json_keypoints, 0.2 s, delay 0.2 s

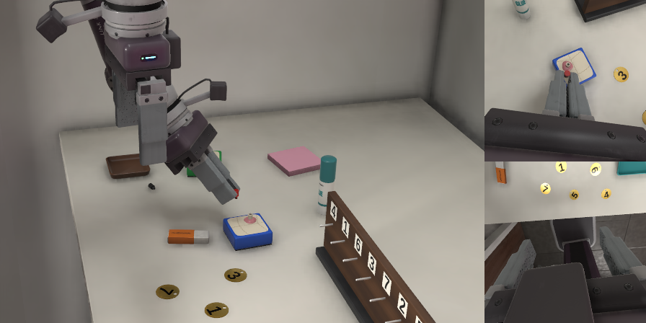R 413 17 270, 0 0 -100, 0 -100 0, 94. L 590 194 66, 51 -39 -77, -61 -79 0, 7. Camera 203 -792 667, 34 82 -46, 93 -37 2
{"right": {"points": [413.3, 17.0, 390.0, 413.0, 73.7, 269.9, 413.1, -40.3, 270.1]}, "left": {"points": [528.5, 240.9, 157.6, 581.9, 183.6, 65.7, 598.3, 205.0, 65.8]}}

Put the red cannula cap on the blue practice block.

{"right": {"points": [413.4, 16.8, 389.8, 413.3, 73.7, 269.8, 413.4, -40.3, 269.9]}, "left": {"points": [544.8, 224.4, 143.0, 598.6, 167.6, 51.1, 614.3, 188.2, 51.2]}}
